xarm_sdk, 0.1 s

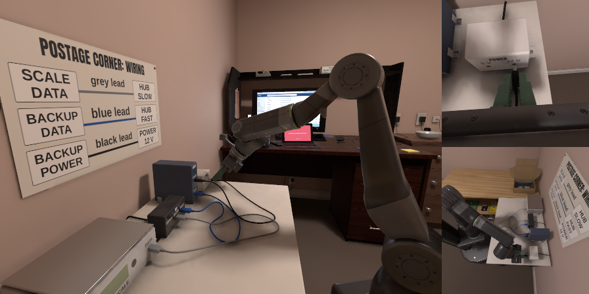R 479 -440 35, 62 -22 -76, -34 -94 0, 11. Camera 551 382 334, -11 -97 -21, -99 12 -2
arm.set_servo_cartesian([479.4, -439.8, 35.3, -179.8, -40.9, -20.3])
arm.set_gripper_position(83)

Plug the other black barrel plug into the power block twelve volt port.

arm.set_servo_cartesian([486.4, -442.8, 35.8, -179.7, -41.0, -20.3])
arm.set_gripper_position(2)
